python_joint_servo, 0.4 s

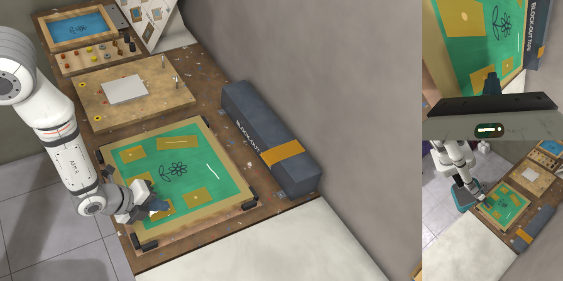R joints -11 45 130 -13 -45 91, 586 142 47, 70 30 -65, 60 25 76, 0. Torso joints 534. Base. Camera 641 -498 990, 6 67 -74, 100 -6 3
arm.servo_j([-0.200, 0.788, 2.274, -0.218, -0.783, 1.595])
arm.gripper.move(0.000)
torso.move(0.534)
base.move(0.000, 0.000, 0.000)

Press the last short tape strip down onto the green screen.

arm.servo_j([-0.177, 0.772, 2.384, -0.224, -0.846, 1.572])
